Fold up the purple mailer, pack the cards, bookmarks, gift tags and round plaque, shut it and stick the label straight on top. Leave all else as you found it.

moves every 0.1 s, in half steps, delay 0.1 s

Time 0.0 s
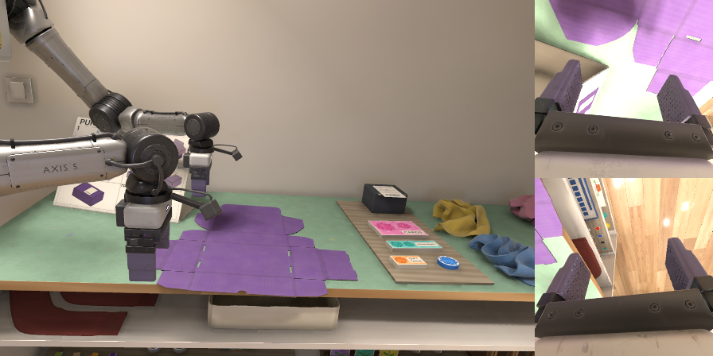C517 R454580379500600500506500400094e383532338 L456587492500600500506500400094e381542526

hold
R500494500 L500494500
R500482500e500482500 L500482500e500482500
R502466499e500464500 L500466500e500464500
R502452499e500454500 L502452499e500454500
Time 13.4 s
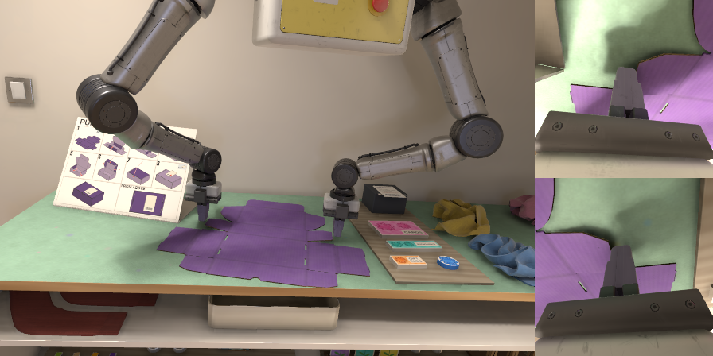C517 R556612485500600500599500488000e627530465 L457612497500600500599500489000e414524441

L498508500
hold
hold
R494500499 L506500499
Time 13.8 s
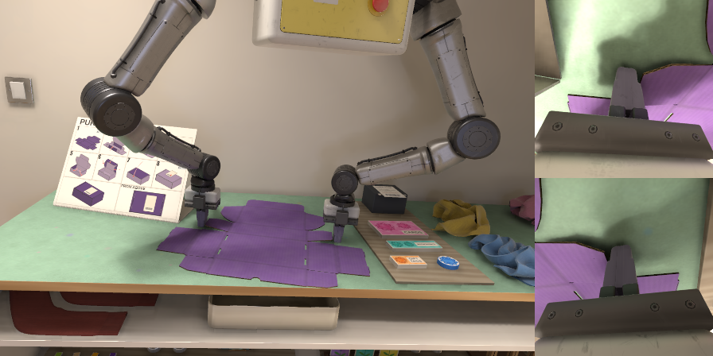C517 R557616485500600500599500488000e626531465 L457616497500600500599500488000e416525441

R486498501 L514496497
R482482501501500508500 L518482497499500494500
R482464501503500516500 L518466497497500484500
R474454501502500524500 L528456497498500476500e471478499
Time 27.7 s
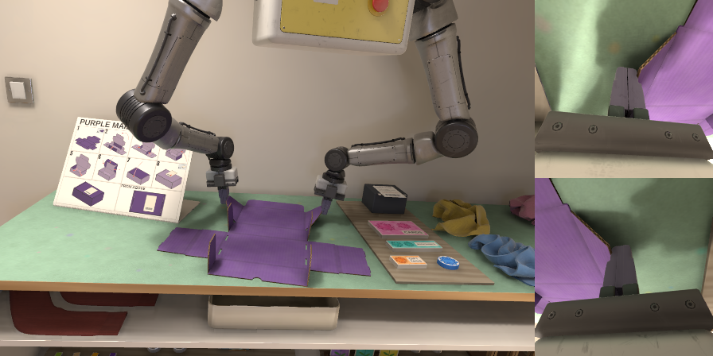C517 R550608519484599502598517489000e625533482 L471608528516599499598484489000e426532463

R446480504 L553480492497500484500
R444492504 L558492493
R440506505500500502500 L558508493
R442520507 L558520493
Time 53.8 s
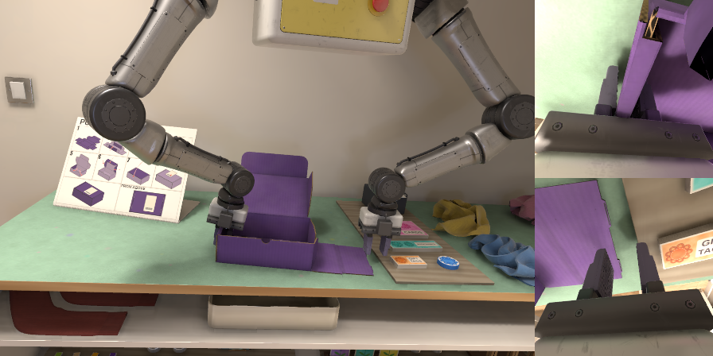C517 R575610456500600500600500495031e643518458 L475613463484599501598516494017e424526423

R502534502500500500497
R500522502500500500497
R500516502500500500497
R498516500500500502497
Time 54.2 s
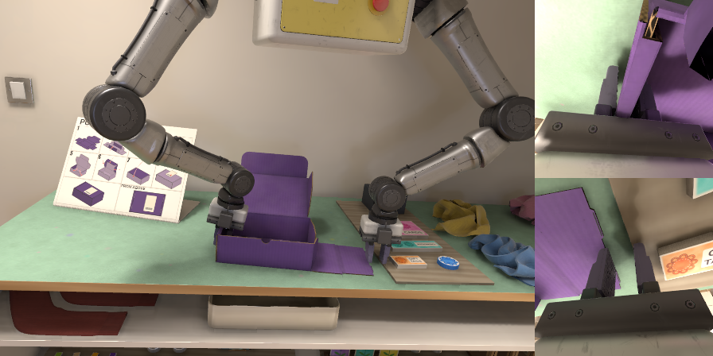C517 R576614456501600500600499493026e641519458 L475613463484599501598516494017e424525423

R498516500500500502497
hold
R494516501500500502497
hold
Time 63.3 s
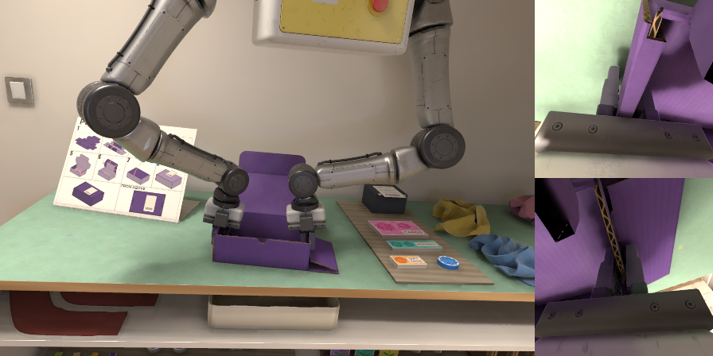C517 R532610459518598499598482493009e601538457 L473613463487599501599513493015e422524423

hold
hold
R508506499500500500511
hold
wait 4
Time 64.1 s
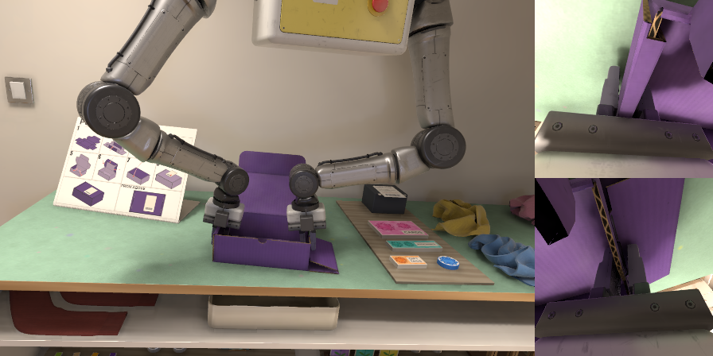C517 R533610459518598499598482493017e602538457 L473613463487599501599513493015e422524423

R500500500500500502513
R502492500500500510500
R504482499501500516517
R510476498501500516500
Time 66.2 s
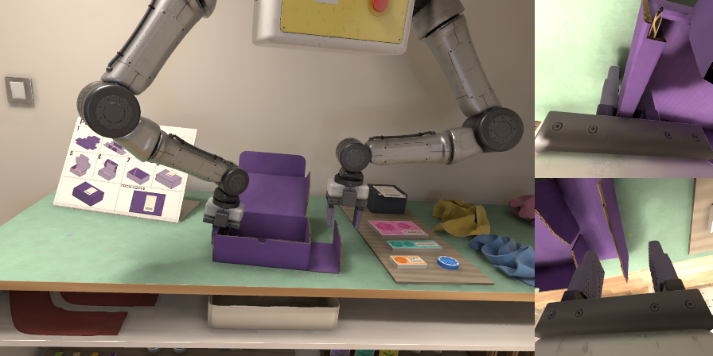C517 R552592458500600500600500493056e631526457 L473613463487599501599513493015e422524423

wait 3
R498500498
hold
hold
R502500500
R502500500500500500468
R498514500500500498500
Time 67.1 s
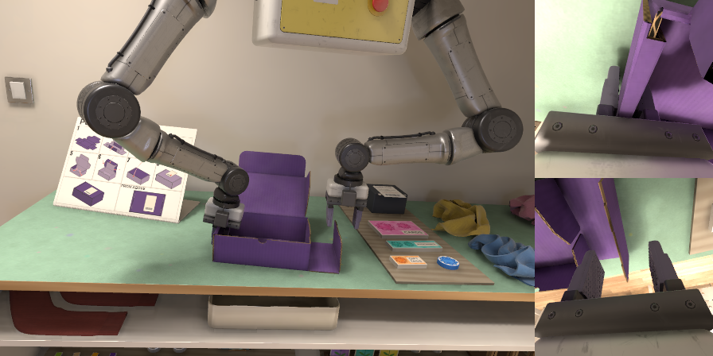C517 R552592458500600500600500493056e631526457 L473613463487599501599513493015e422524423

R494534501499500494500
R494548501499500494500e475516507
R500550500e483512509
R504536499e491508506
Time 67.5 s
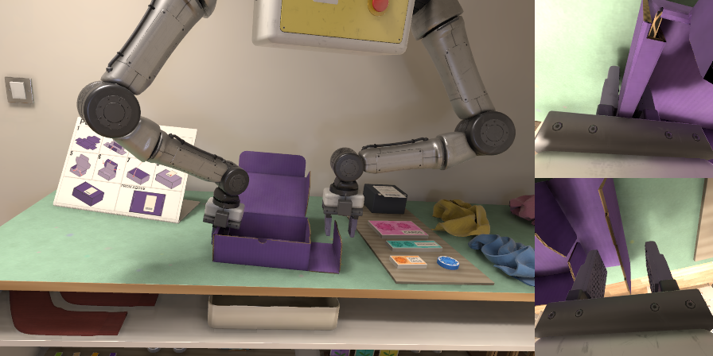C517 R551598458503600500600497493049e627528457 L473613463487599501599513493015e422524423

Re496504503
R500502500
R500500500500500500476
hold
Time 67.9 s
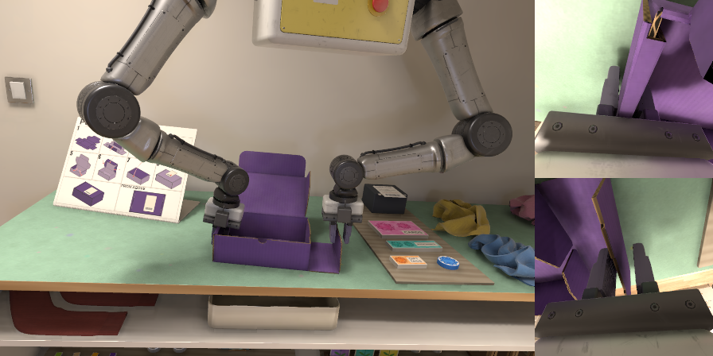C517 R551603458503600500600497493020e626529458 L473613463487599501599513493015e422524423

hold
hold
hold
R500492500499500496500
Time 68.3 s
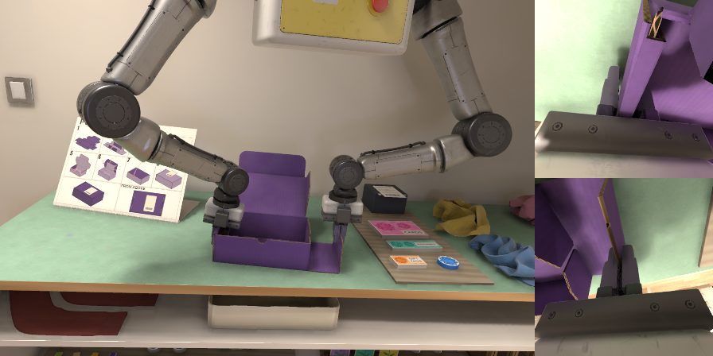C517 R551603458503600500600497493002e626529458 L473613463487599501599513493015e422524423

R498482500501500492500
R492472499500500488500
R484462501499500484500
R474456501499500482500
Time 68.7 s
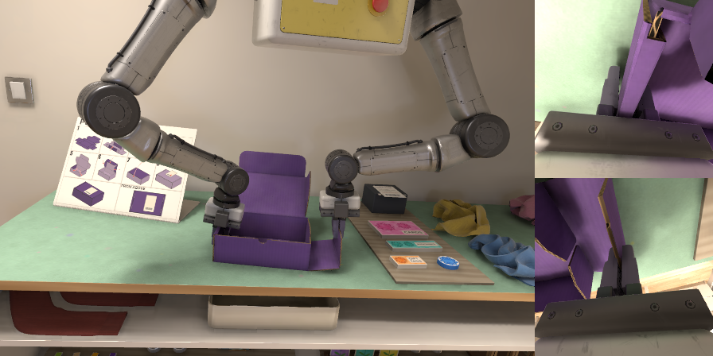C517 R550600458508600499599492493002e624530457 L473613463488599501599512493015e422524423

R466456502499500482500
R458460502499500482500
R452464503499500484500e436520496
R450470503500500488500e437518500
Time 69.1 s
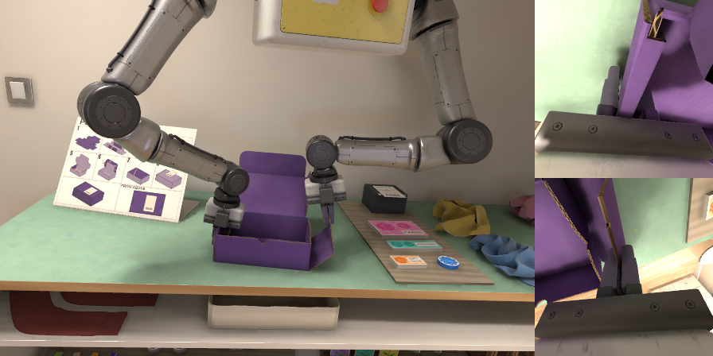C517 R542590458524597498597476493002e613534454 L473613463488599501599512493014e422524423

R452478503501500492500
R458484502501500494500
R464492503499500496518
R478496502
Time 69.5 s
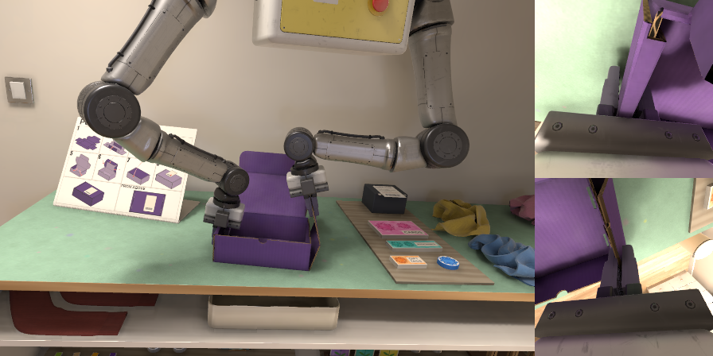C517 R532586459530595498595470493002e601537453 L473613463488599501599512493015e422524423

R488498502500500500500
hold
hold
R502500500500500500500
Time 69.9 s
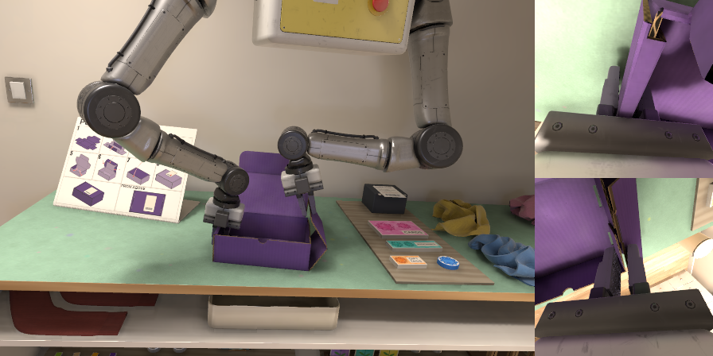C517 R530585459531595498595469493017e597537453 L473613463488599501599513493015e422524423

R502500500500500500530
R516498499502500510500
R536496497502500524540
R556494496502500532538
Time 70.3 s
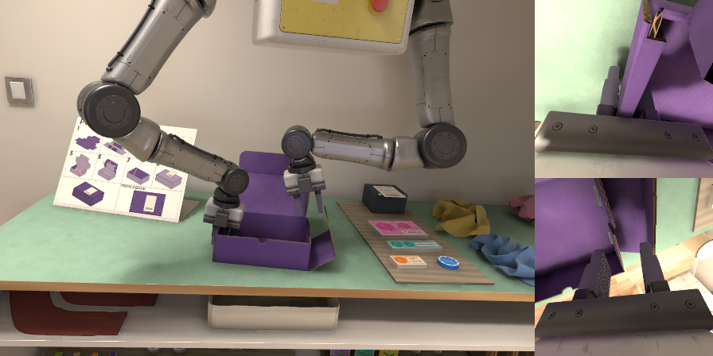C517 R532585459526597499596474493042e600537453 L473613463487599501599513493015e422524423

R560490495503500536500e619466515
R566486496503500536500e622456522
R570484495502500534500e622444524
R574486494502500534500e621432528
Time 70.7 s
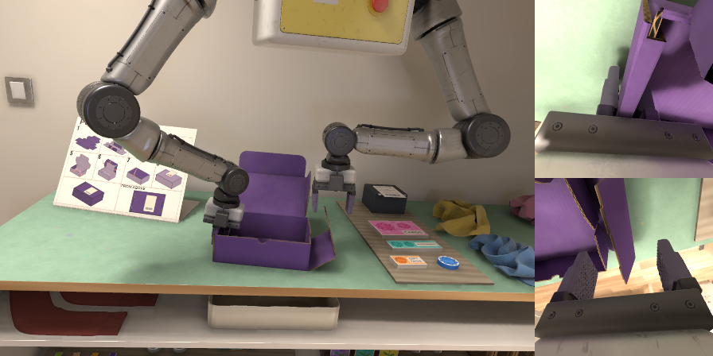C517 R544583458503600500600497493074e624530455 L473613463487599501599513493015e422524423

R574492494502500534500e616424533
R572502495503500536500e605418539
R570514495503500538500e591418540
R566520496503500536500e572426536
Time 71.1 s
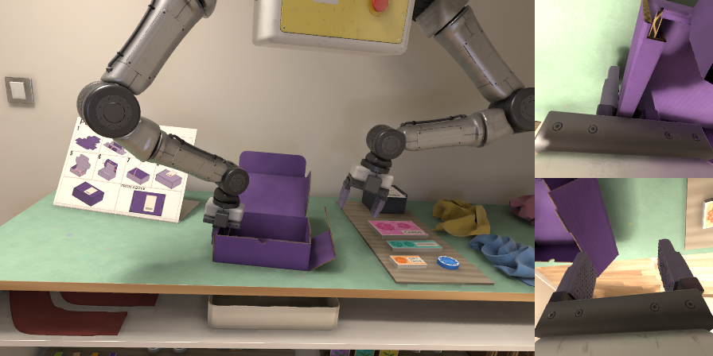C517 R559581457478597502597522493076e648514462 L473613463487599501599513493015e422524423

R558522495502500530500
R536514497502500520500
R516506499
hold
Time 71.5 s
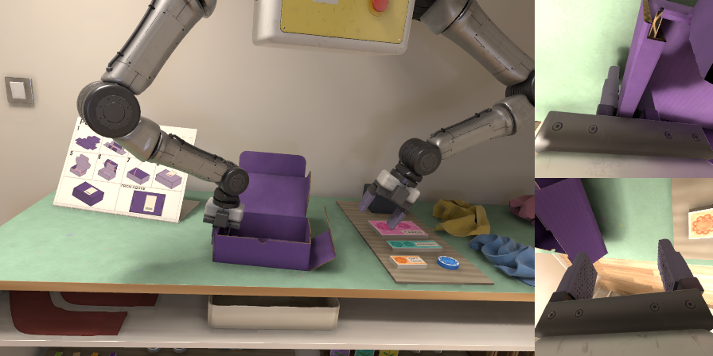C517 R572585456457590503590543493076e660501468 L473613463487599501599513493015e422524423

hold
R480524500500500510490
R458550502502500520500
R442568505503500528500
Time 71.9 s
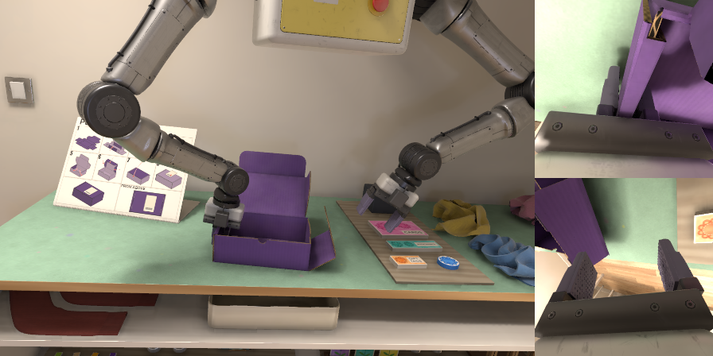C517 R569589456452588504587548493076e659502467 L473613463487599501599513493015e422524423

R436572504502500530500
R429560503501500526495
R426538506502500520500
R430514505e456542504
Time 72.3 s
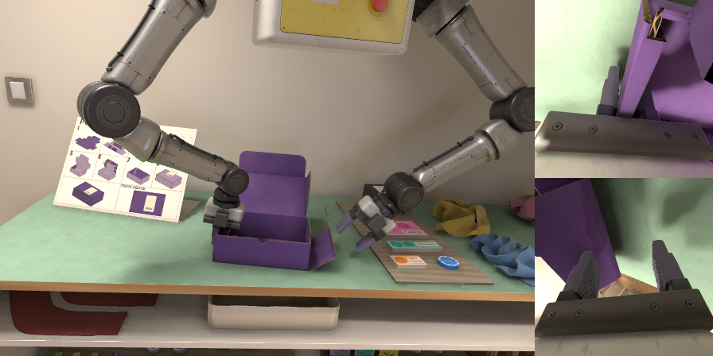C517 R554602457436576505576565494064e648513461 L473613463487599501599513493015e422524423

R438498505
R446492506500500500500
R452490505
R458490502499500496500
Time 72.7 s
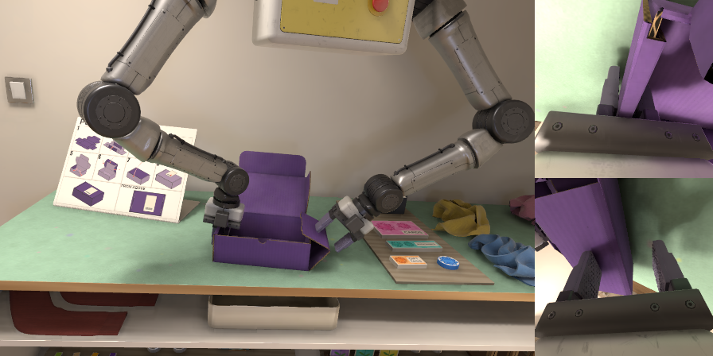C517 R542602458434575505574567495064e640521462 L473613463487599501599513493015e422524423

R462490501499500492497
R462488503498500490500
R464490503499500486493
R462494503499500484500e464526515
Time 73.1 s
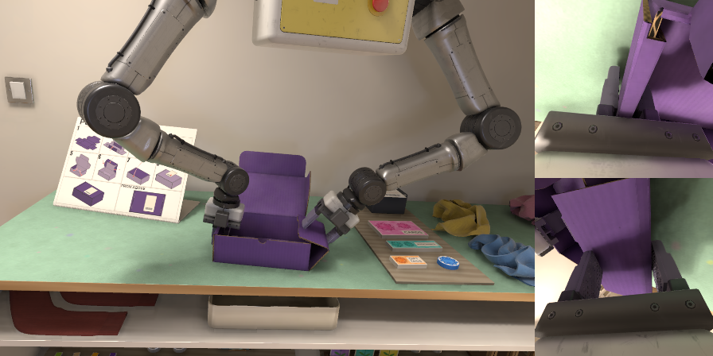C517 R533600459438578505578562494057e635526464 L473613463487599501599513493015e422524423

R462498503499500482496
R474506505497500474500
R490512502498500466497
R498518500497500464500
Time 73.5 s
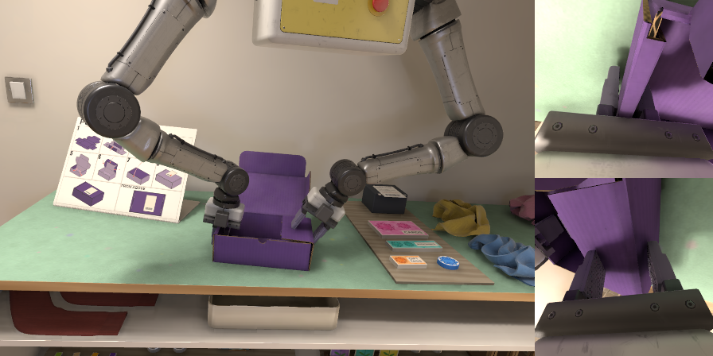C517 R527600459452588503588548493051e627531467 L473613463487599501599513493015e422524423

R500520500497500462495
R502526502496500458500
R502530502497500454490e436524496
R508532501497500454492e434522496
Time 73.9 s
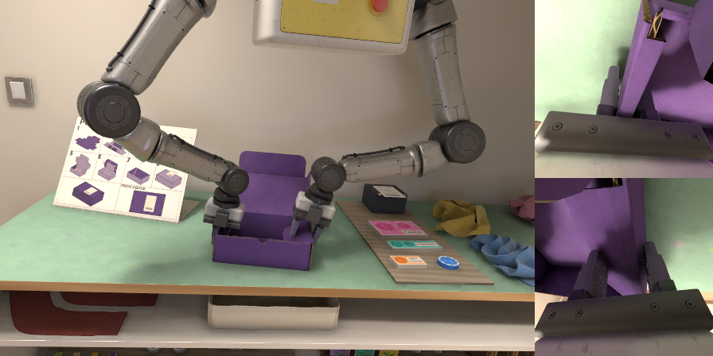C517 R527605459480598501598520493042e616535465 L473613463487599501599513493015e422524423

R512532500497500454490e436518496
R522528498496500458485
R530518498498502466464
R524510498498502480500
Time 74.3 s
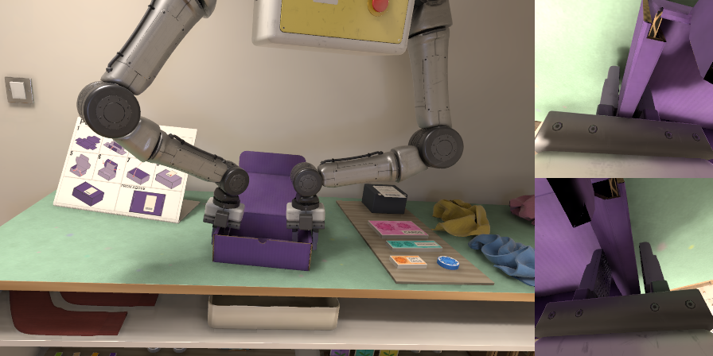C517 R530610459511599499599489493038e604539464 L473613463487599501599513493015e422524423

R518508499500500490500
hold
hold
hold
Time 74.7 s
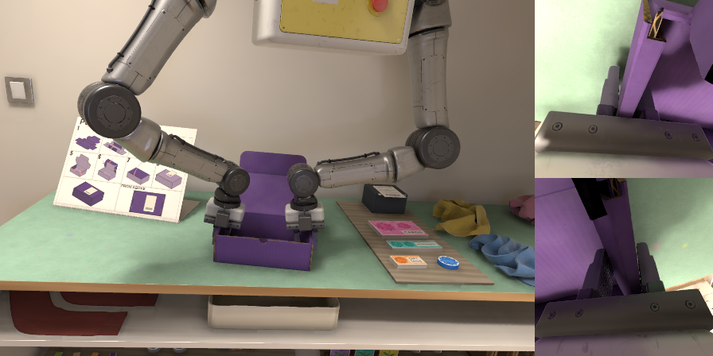C517 R531610459516599499598484493032e601539464 L474613463487599501599513493015e422524423

hold
hold
hold
hold
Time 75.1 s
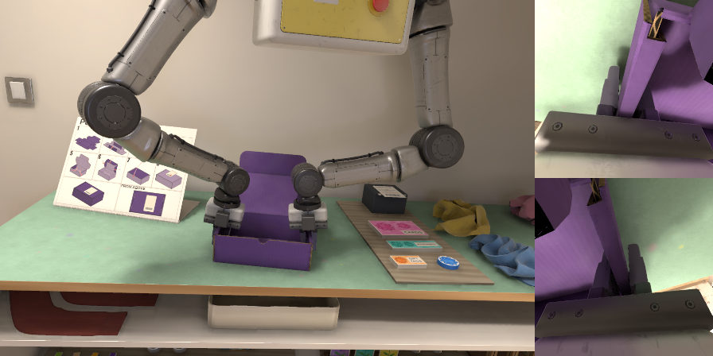C517 R532610459514599499599486493014e603539464 L473613463487599501599513493015e422524423

R504524499499500492497 L492506499500500512507
R506536499
R506546499
R506552499
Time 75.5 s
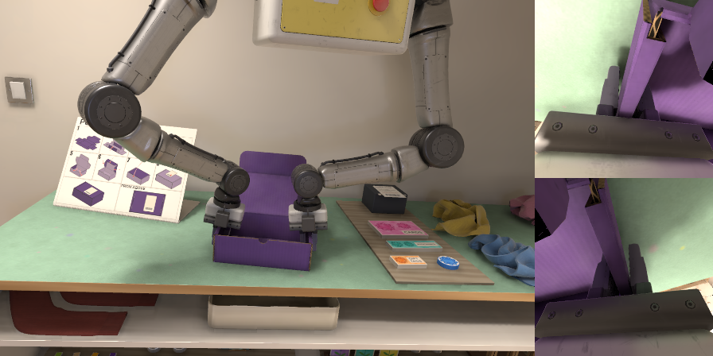C517 R532611459513599499599487493015e603539464 L473613463486599501599514493016e422524423

R506548499 L494506499499500506507
R498500500500500500500 L498500500500500500500
hold
hold
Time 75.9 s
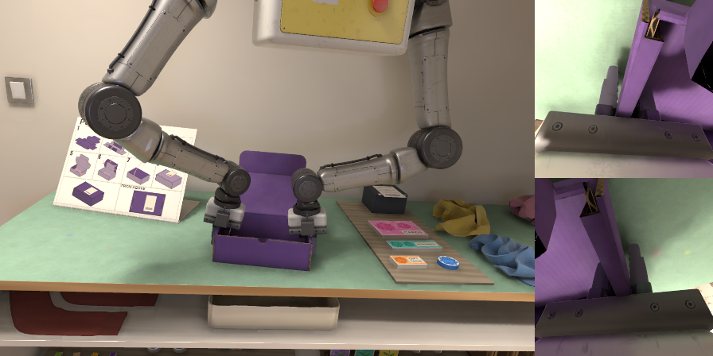C517 R532613459513599499599487493015e603539464 L473613463486599501599514493016e422525423

hold
hold
R515500516 L513498516
R528498531 L528496531
R544496549 L542496549
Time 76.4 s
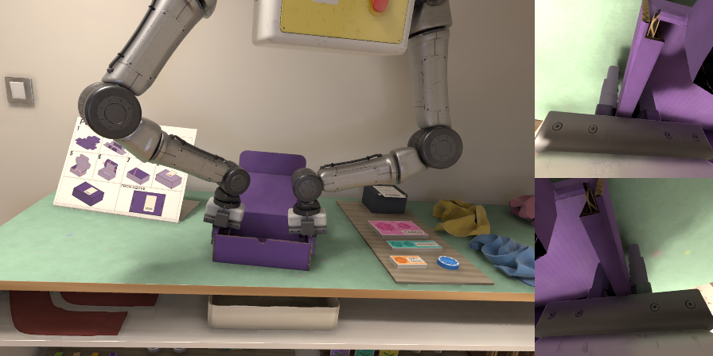C517 R533613459513599499599487493015e604539464 L474613464486599501599514493016e423525424

R548498552 L547498554
R549500558e543490537 L549500558
R552500560e542490541 L549500558
R548500560500496498500 L546502550500496502500
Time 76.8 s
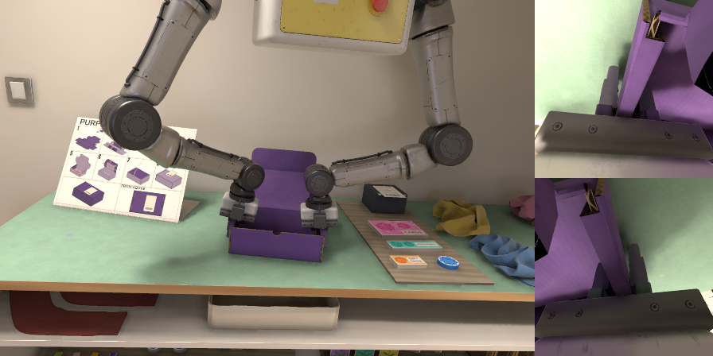C517 R541612469513599499599487493015e613537470 L482612474486599501599514493016e431531430

R543504557500492498500 L542504539500492502500
R537506558499484496500 L535506524501484504500
R531508557501480496516 L529506513501478504515
R519506535499486496500 L517506505500484502500
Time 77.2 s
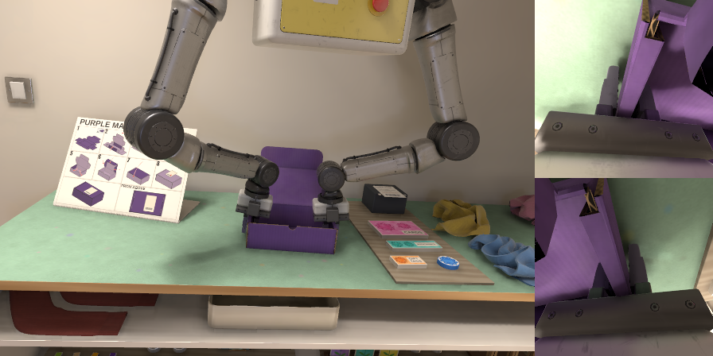C517 R552613483512599500599488500015e621535479 L493613484486599500599514500016e441537435

hold
hold
R502504500
hold
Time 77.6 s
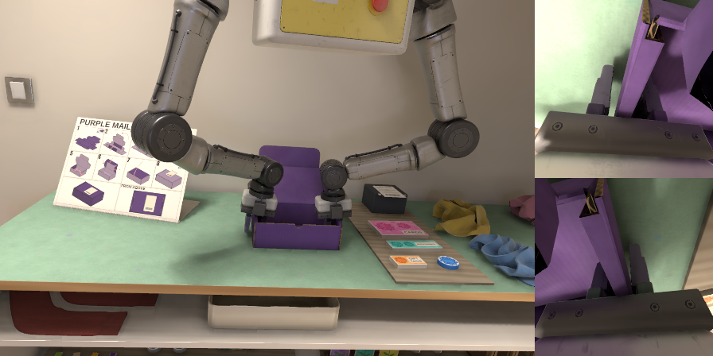C517 R554613488513599500599487506021e623534482 L495613485486599499599514507031e444537435

hold
hold
R500500500 L502500498
R500478500500500498500 L502478500500502502500
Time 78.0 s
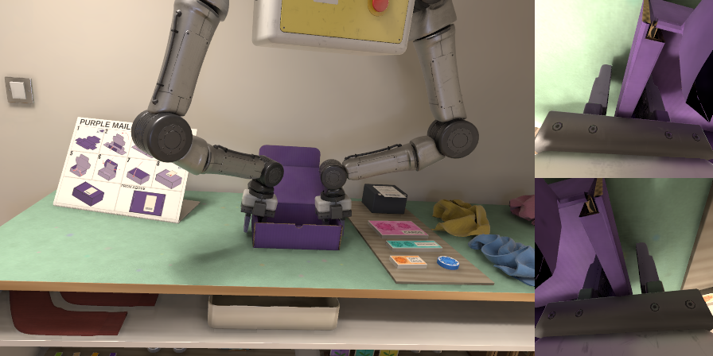C517 R554613488514599501599486506030e622534482 L495613485485599499599515507031e444537435

R500448500501500496529e511494506 L502448500499502504529e487494498
R500416498501502494500e515492505 L500416500499500504500e483492495
R498400500e519490505 L500400500e480492491
R494408499499500514500 L506408499501500484500
